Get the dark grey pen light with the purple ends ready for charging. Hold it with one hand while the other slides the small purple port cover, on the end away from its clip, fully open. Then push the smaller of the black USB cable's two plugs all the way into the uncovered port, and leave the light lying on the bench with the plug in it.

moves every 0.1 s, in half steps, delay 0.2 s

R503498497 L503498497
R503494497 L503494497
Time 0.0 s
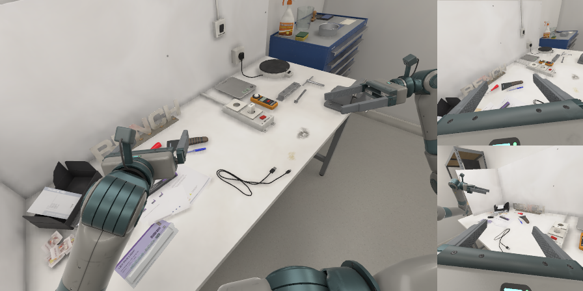C545 R583606396402519500505528596128e674656344 L453589351495536593600501505128e419632254

R503486497e497488501 L503486497e500488500
R501474498e497476501 L501474498e500476500
R501462498e498462499 L501460498e501464498
R501450498e500452500 L501450496e500452500
R503438497e499442504 L503436497e497438503
R503434497e500438506 L503432497e497434503
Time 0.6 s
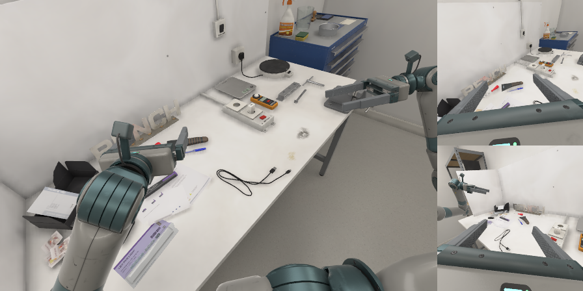C545 R583600396402519500505528596128e674650344 L452583351495536593600500505128e419627254

R503434497e499440504 L503432497e497434503
R503440499e499442502 L503438497e498440499
R503442499e497444501 L503442497e500444500
R501442496e497444501 L503442497e500444500
R501442496e497444501 L503442497e500444500
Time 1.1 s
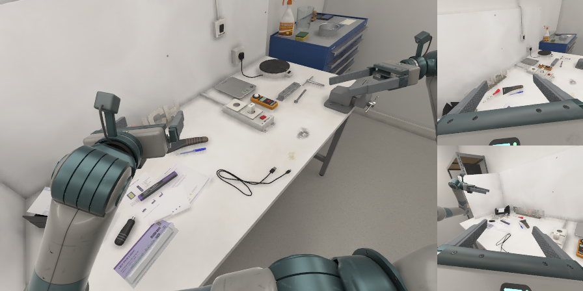C545 R583588396402519500505528596128e674638345 L453571351495536593600500505128e418613255

R501442496e500444500 L501442498e500444500
R503442497e500444500 L501442498e500444500
R503444497e500444500 L501442498e500444500
R503444499e498446499 L503444497e501446498
R503444499e497444501 L503442497e500444500
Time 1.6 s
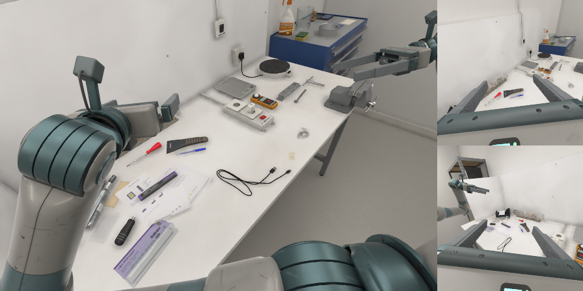C545 R583575396402519500505528596128e674626345 L452559351495536593600500505128e418602255

R503442499e497444501 L503442497e500444500
R503442497e499444502 L503440497e500442500
R501442496e500444500 L503442497e500444500
R501444496e498446499 L503444497e501446498
R501448496e499448497 L503448497e503452497
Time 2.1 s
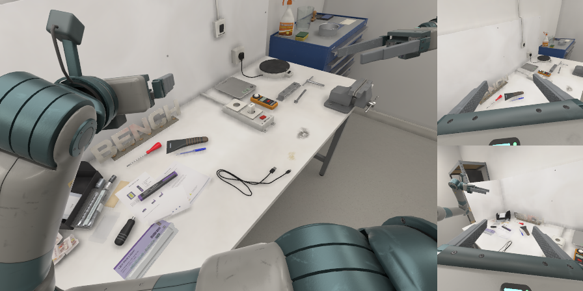C545 R583563396402519500505528596128e674614345 L452547351495536593600500505128e418590255

R503458497e498456495 L501458496e504460495
R503472497e499470497 L501470496
hold
L503492497
hold
